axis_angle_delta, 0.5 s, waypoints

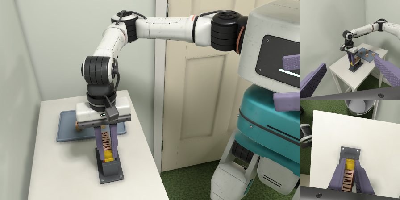R 423 -342 87, 0 0 -100, 86 -51 1, 23. L 314 12 415, 26 -89 -37, -96 -28 0, 128. Base. Camera 719 105 614, -60 -58 -55, -70 72 0

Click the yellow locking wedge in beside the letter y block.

right position: 0.0 0.0 -1.7; gripper: 0.0
left position: 0.0 0.0 0.0
base: 0.0 0.0 0.0
